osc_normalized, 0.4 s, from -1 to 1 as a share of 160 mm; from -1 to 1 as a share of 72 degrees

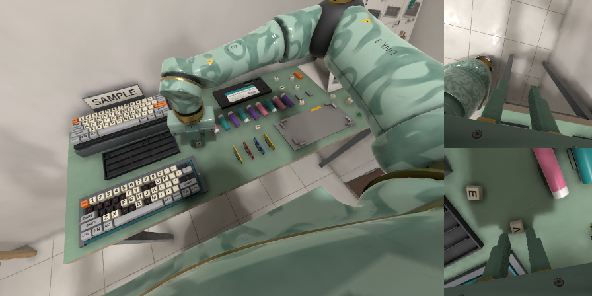R 442 -61 33, 0 0 -100, -27 -96 1, 23. L 340 452 121, 0 0 -100, 100 1 0, 30. Base. Head -24 60. Camera 178 -27 441, 46 -20 -87, -40 -92 0

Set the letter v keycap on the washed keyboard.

[-0.002, -0.001, -0.110, 0.000, 0.000, 0.000, 0.58, 0.000, 0.000, 0.000, 0.000, 0.000, 0.000, 0.45, 0.000, 0.000, 0.000, 0.000, 0.000]
